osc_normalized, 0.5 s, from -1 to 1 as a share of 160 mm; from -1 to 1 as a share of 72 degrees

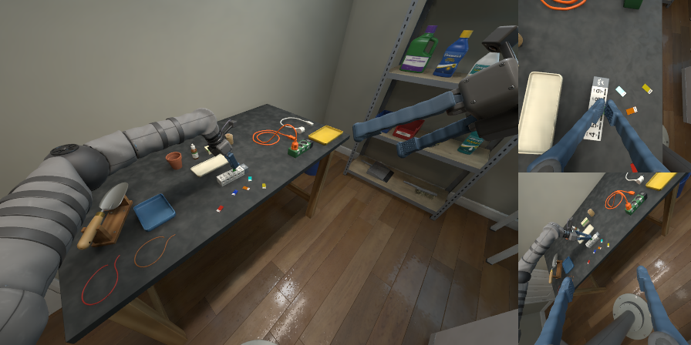R 420 -213 1255, 47 49 -73, 27 -87 -41, 124. L 724 150 942, 27 -29 -92, -73 -68 0, 0. Camera 104 5 1435, 76 5 -65, 6 -100 0

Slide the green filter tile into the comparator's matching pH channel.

[0.000, 0.000, 0.000, 0.000, 0.000, 0.000, -1.00, -0.003, -0.004, -0.022, -0.002, 0.001, -0.001, 1.00]
